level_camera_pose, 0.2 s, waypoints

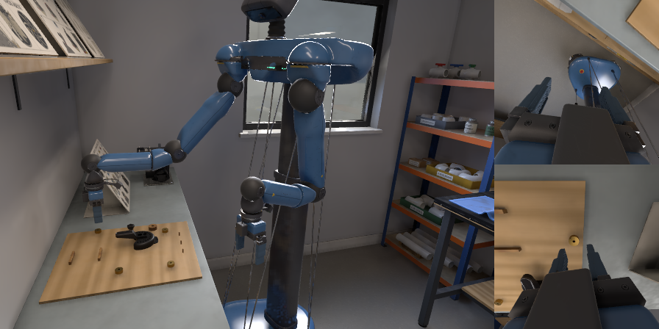R -571 606 1160, 0 100 0, -47 0 88, 39. L 31 587 917, 0 100 0, -61 0 79, 94. Base. Camera 1541, 1 30 95, 100 -4 0
R357651540500600500453500588039 L508647479500600500439500579094 B500500500

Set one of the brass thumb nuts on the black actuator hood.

R357656538499600500453500588039
